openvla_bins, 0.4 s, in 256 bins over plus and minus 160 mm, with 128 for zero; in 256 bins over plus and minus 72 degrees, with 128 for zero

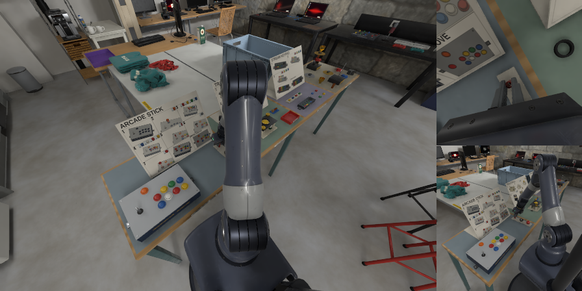R 7 -12 888, -16 37 91, 88 -36 30, 12. Camera 711, 0 -64 -77

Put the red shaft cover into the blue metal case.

123 107 94 128 126 126 19
